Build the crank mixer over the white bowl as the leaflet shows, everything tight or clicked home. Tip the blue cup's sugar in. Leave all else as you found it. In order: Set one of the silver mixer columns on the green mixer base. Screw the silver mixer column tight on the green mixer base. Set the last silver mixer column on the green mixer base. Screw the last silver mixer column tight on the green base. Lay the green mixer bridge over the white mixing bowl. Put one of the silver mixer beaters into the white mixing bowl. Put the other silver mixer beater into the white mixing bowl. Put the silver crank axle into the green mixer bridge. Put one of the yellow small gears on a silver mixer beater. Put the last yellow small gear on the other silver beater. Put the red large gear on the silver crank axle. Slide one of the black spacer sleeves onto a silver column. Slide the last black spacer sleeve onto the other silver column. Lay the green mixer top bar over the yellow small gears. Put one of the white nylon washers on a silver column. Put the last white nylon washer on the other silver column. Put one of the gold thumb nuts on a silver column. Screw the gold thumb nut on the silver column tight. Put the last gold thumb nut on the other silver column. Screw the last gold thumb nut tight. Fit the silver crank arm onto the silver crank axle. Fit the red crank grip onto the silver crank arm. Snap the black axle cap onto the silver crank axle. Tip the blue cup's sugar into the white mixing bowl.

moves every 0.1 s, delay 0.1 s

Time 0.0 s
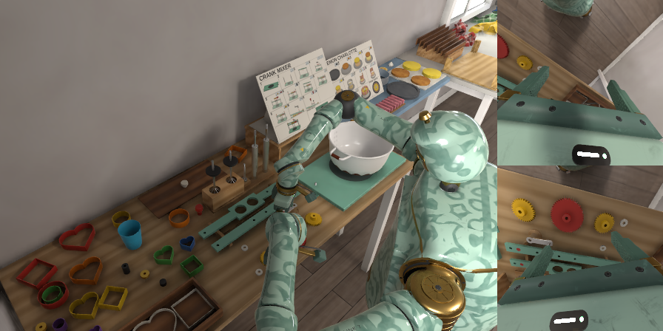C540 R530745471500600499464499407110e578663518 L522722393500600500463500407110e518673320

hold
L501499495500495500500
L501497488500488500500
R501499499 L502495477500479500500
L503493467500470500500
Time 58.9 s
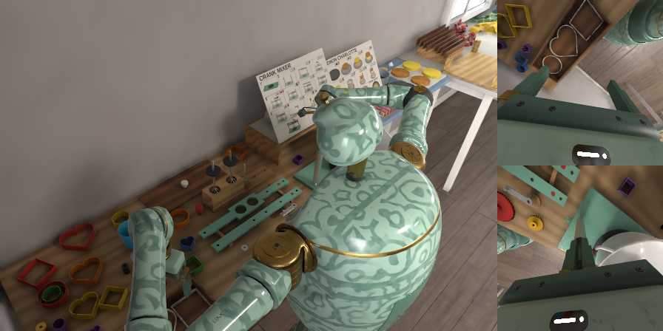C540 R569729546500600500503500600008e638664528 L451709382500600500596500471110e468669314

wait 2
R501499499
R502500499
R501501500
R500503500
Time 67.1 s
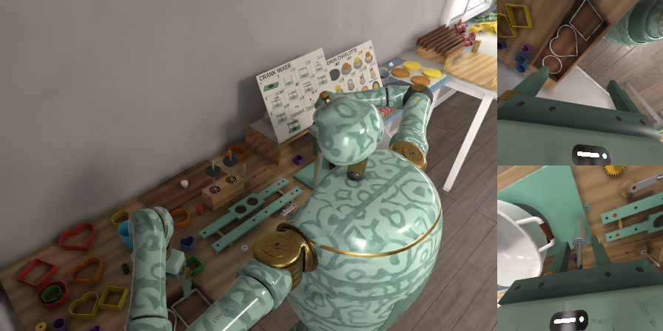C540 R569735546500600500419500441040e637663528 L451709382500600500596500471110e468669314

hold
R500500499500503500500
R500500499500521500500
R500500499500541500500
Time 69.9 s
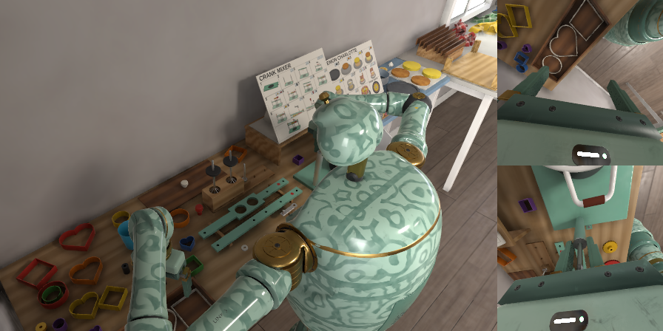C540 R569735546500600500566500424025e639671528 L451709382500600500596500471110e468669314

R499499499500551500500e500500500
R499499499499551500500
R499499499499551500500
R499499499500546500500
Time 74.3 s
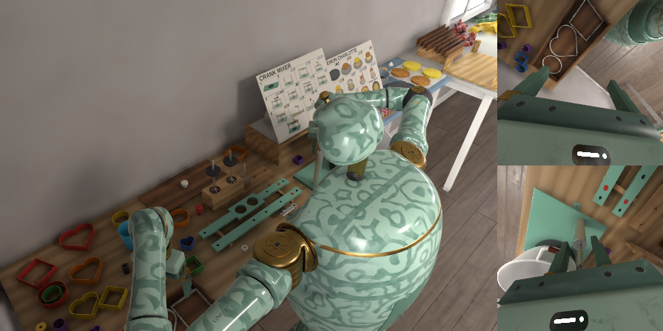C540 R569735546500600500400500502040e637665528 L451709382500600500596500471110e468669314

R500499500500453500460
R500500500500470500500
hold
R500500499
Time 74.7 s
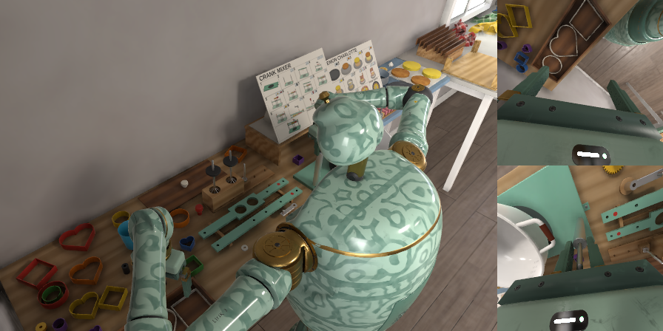C540 R569735546500600500417500444026e637663528 L451709382500600500596500471110e468669314

R500500499500504500500
R500500499500522500500
R500500499500541500500
R500500499500549500500
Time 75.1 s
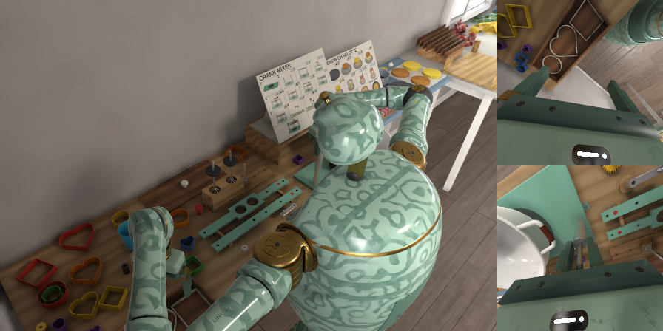C540 R569735546500600500412500453025e637664528 L451709382500600500596500471110e468669314

R500500499500552500500e500502499
R499500499500552500500
R499500499499551500500
R499500499499552500500
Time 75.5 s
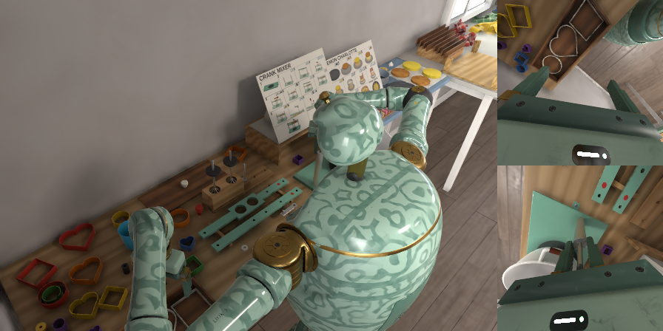C540 R569735546500600501404500527025e637665528 L451709382500600500596500471110e468669314

R499500499500552500500
R499500499500551500500e500501501
R499500499500551500500
R499500499500551500500
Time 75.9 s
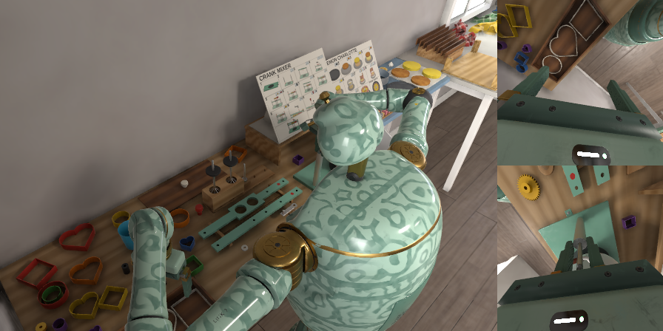C540 R569735546500600500443500582025e638666528 L451709382500600500596500471110e468669314

R498500499500552500500
R498500499500551500500
R498500499500551500500
R498500500500551500500e501501500
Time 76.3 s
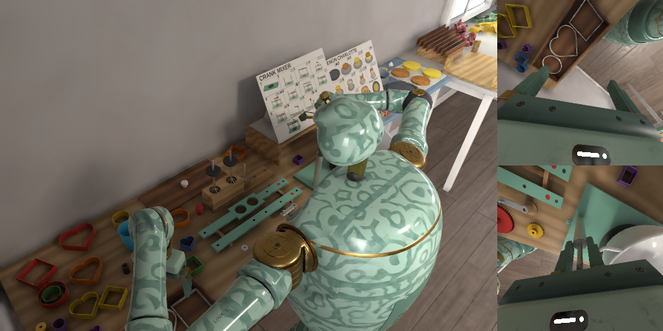C540 R570735546500600500527500596025e638668528 L451709382500600500596500471110e468669314

R498500500500552500500
R498500500500552500500
R498500500500552500500
R498500500500552500500
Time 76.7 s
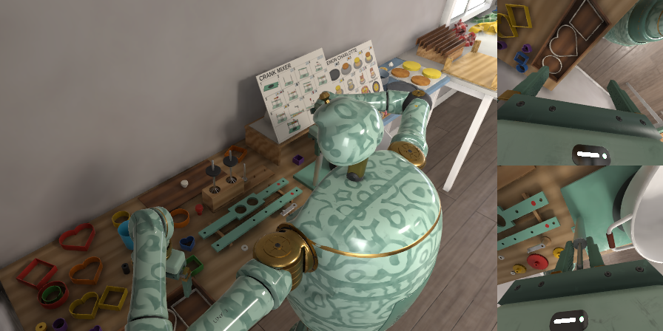C540 R570735546500600500587500550025e638669528 L451709382500600500596500471110e468669314

R499500500501551500500e501499500
R499499500501551500500
R499499500500551500500
R499499500499551500500
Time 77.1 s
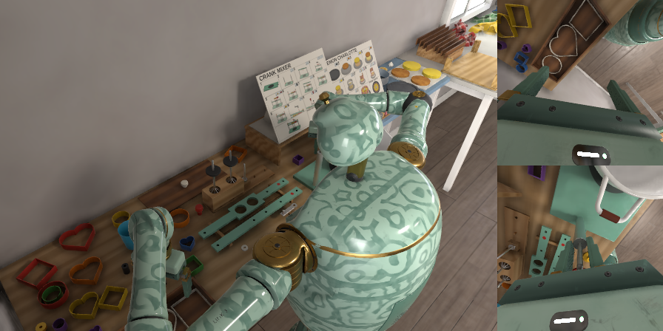C540 R569735546500600500597500474025e638669528 L451709382500600500596500471110e468669314

R499499500499551500500
R499499500500552499500
R499499499500551499500
R499499499499551500500
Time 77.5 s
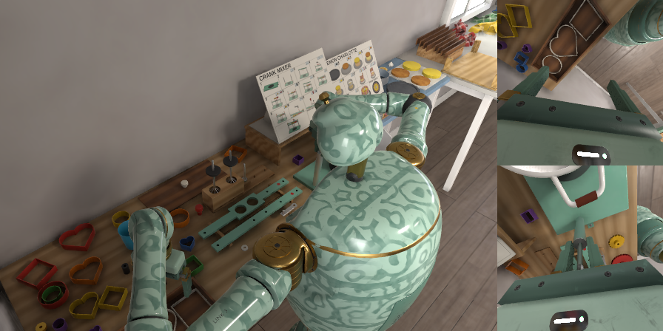C540 R569735546500600500550500413025e638671528 L451709382500600500596500471110e468669314

R499499499499551500500
R499499499499551500500e500501500
R499499499499548500500
R499499499499530500500
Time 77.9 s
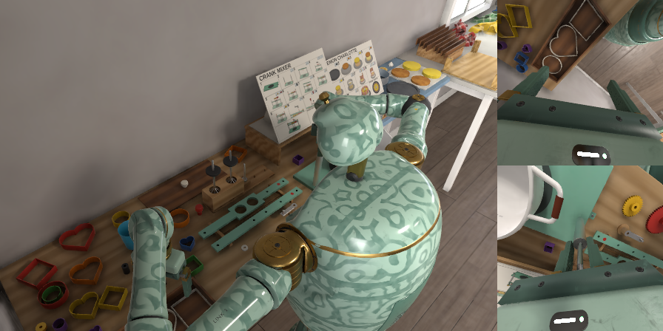C540 R569735546500600500484501401025e638673528 L451709382500600500596500471110e468669314

hold
hold
hold
R499499499500500501515
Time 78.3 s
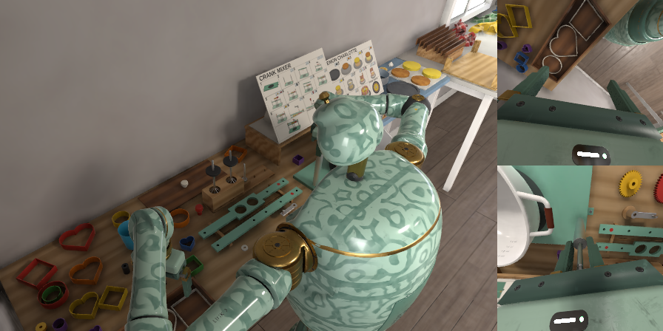C540 R569735546500600500450500413025e638673528 L451709382500600500596500471110e468669314

hold
hold
hold
R501500500500488500500
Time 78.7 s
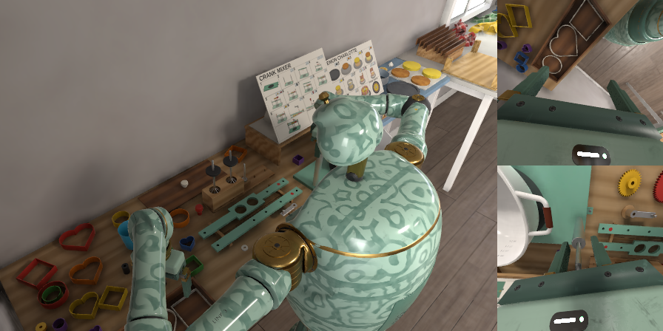C540 R569735546500600500450500413040e638673528 L451709382500600500596500471110e468669314

R500501499500468500500
R500501499500454500500
R500500500500450500500e498494501
R501500500500449500500
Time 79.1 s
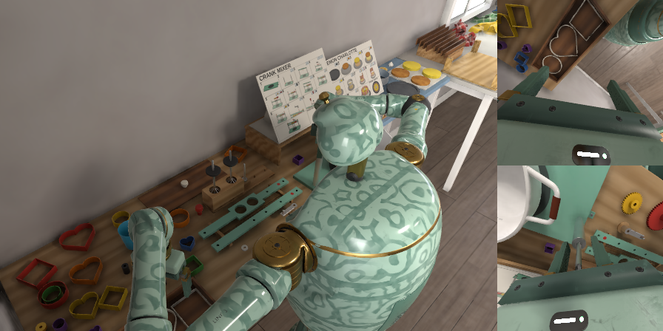C540 R569735546500600500480500402040e638673528 L451709382500600500596500471110e468669314

R500499500500449500500
R500499500500449500500
R501499500500450501500
R501500500500449501500
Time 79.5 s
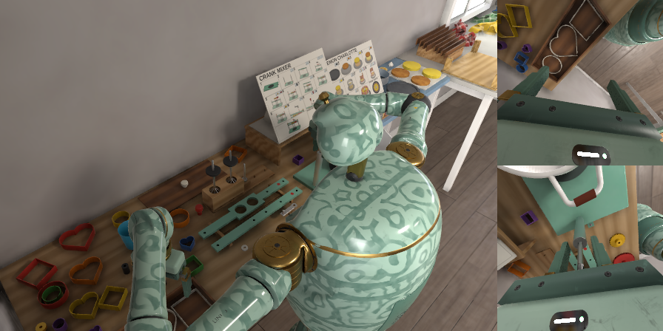C540 R569735546500600500563500422040e638671528 L451709382500600500596500471110e468669314

R500500500500449500500
R500500500500449500500e498495501
R500499500500449501500
R500499500501450501500
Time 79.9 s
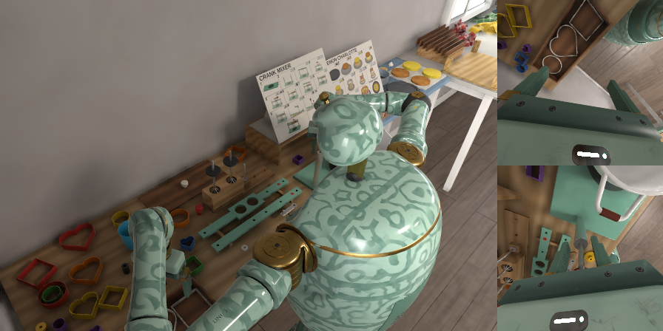C540 R569735546500600500599500490040e638670528 L451709382500600500596500471110e468669314

R501500500501450500500
R500499500500449500500
R500499500500449500500
R500500500500449500500e501494500
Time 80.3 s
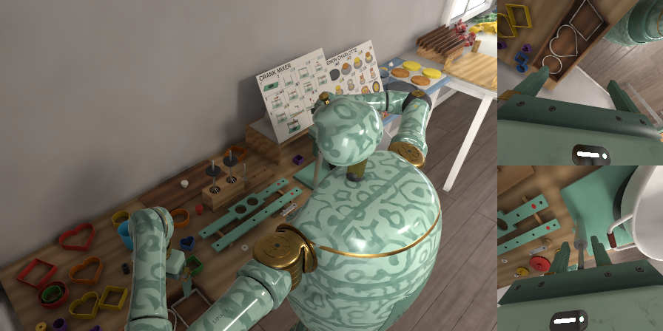C540 R569735546500600500578500562040e638669528 L451709382500600500596500471110e468669314

R501500499500450501500
R501499499500449500500
R500500500500449500500
R499500500500449500500
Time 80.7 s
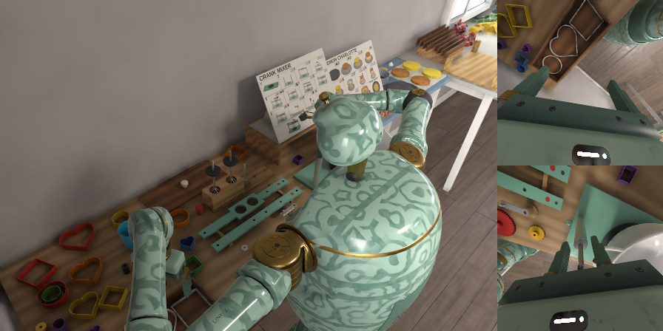C540 R569735546500600500511500599040e638667528 L451709382500600500596500471110e468669314

R500500500500450500500
R501499500500450500500e499496501
R501499500499450500500
R500499500499449500500
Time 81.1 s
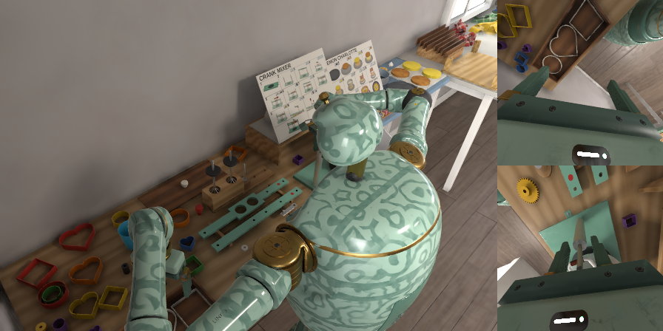C540 R569735546500600500438500579040e637666528 L451709382500600500596500471110e468669314

R500500500500449501500
R501500500500449501500e500495500 Le500501500
R501500500500449500500
R500499500500449500500
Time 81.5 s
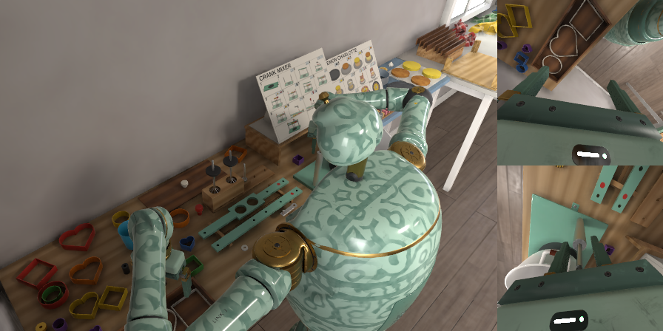C540 R569735546500600500401500512040e637665528 L451709382500600500596500471110e468669314

R500500500500450500500
R500500500500461500460
R500499500500482500500
hold
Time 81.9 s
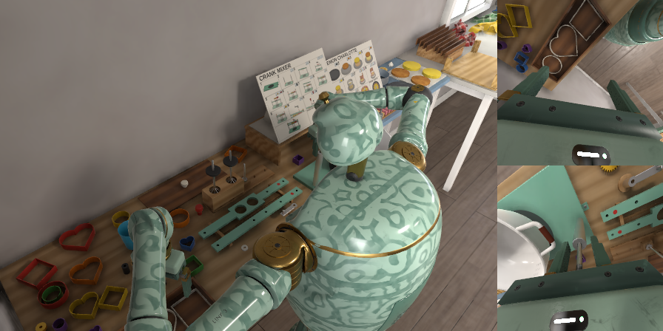C540 R569735546500600500417500445026e637664528 L451709382500600500596500471110e468669314

R500499499
R500499499500512500500
R500499499500532500500
R500499499500546500500
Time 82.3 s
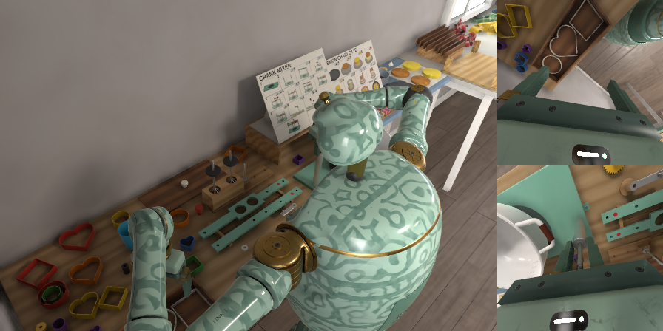C540 R569735546500600500418500443025e637664528 L451709382500600500596500471110e468669314

R500499499500551500500e500500499
R500499499500551500500
R499499499500550499500
R499499499500550499500
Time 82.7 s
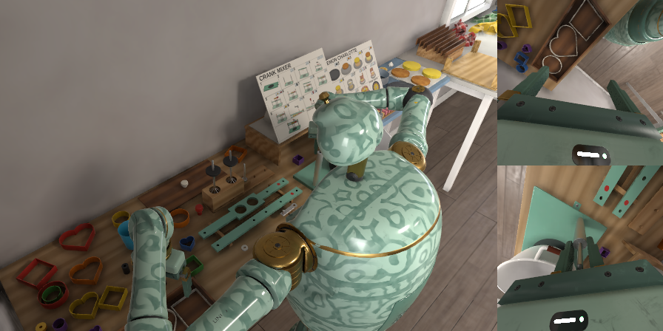C540 R569735546500600500402500519025e637664528 L451709382500600500596500471110e468670314

R499499499500551500500
R499499499500551500500
R499499499500550500500
R498499499500551500500
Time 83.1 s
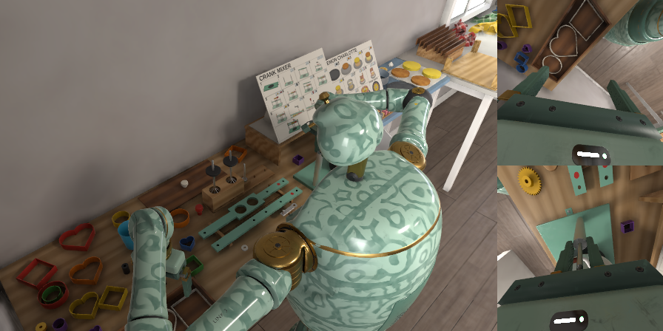C540 R570735546500600500443500582025e638666528 L451709382500600500596500471110e468669314

R498499499500551500500e499500501
R498499499500551501500
R498499499500550501500
R498499500500550500500
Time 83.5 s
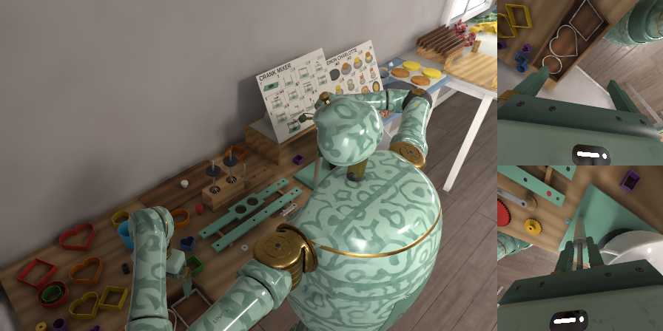C540 R570735546500600500518500598025e638667528 L451709382500600500596500471110e468670314

R498499500500551500500
R498499500500551500500
R498499500500551500500e501499500
R498499500501550500500
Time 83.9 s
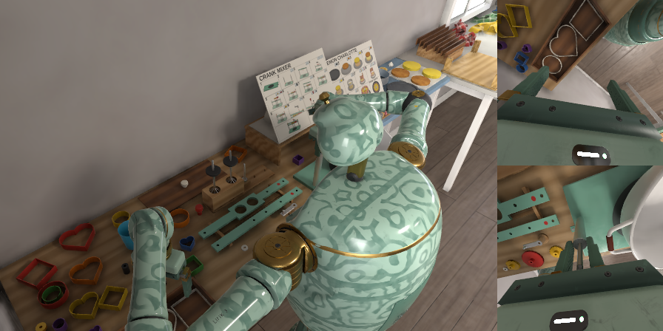C540 R570735546500600500582500557025e638669528 L451709382500600500596500471110e468670314

R498499500501550500500
R498499500500551500500
R499499500500551500500
R499499500500551500500
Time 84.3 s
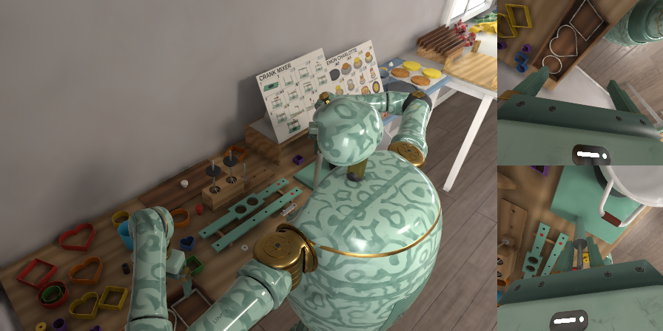C540 R569735546500600500599500483025e638670528 L451709382500600500596500471110e468669314

R499499500500551499500
R499499500500551499500
R499499500500550500500e500501500
R499499499500550500500
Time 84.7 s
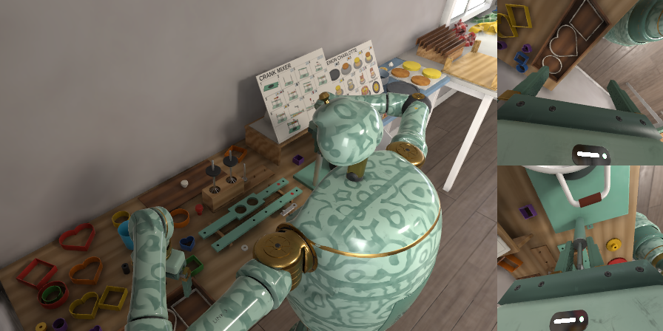C540 R569735546500600500565500424025e638672528 L451709382500600500596500471110e468669314

R499499499499551500500
R499499499499551500500
R499499499499551500500
R499499499500539500500e501498500
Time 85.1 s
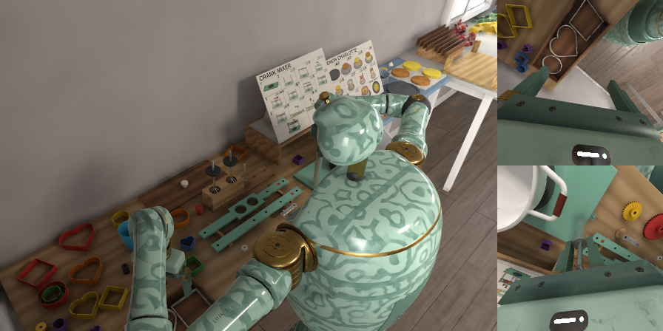C540 R569735546500600500483500401025e638673528 L451709382500600500596500471110e468669314

R499499499500518500500
hold
hold
R499499498500500500515
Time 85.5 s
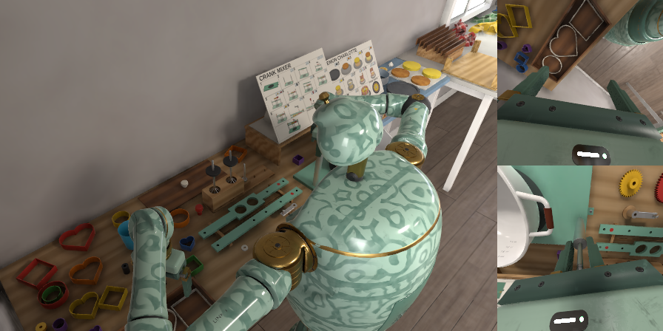C540 R569736546500600500450500413025e638672528 L451709382500600500596500471110e468670314

hold
hold
R500499500
R501500500500496500500
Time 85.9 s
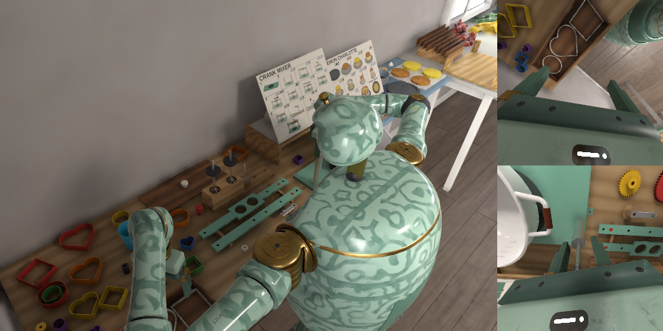C540 R569735546500600500450500414040e638672528 L451709382500600500596500471110e468670314

R501500500500478501500
R500501500500459501500
R500500500500451500500
R500500500500449500500
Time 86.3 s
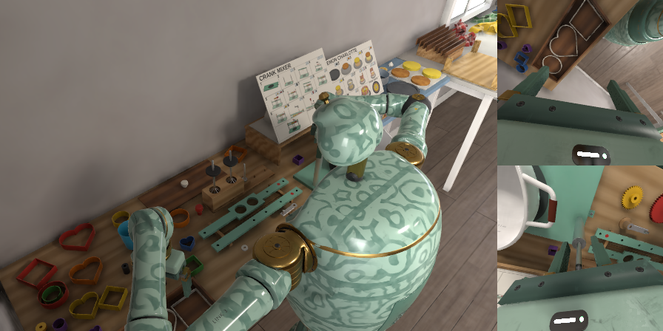C540 R569736546500600500480500402040e638672528 L451709382500600500596500471110e468670314

R501500500500449500500
R501499500500449500500
R500499500500449500500
R500500500500450500500e498495501
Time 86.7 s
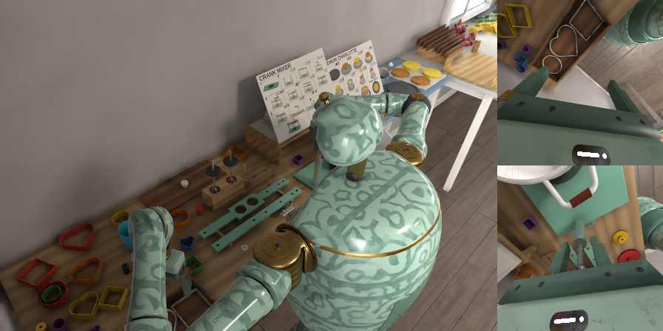C540 R569736546500600500556500417040e638671528 L451709382500600500596500471110e468670314

R500500500500450501500
R500499500500449501500
R501499500500449500500
R501499500500449500500
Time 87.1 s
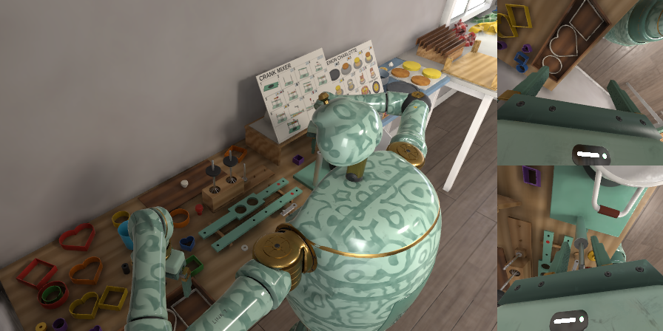C540 R569736546500600500595500470040e638670528 L451709382500600500596500471110e468670314

R500500500500450501500
R500500500500450501500e500495500
R501500500500449501500
R500499500500449500500
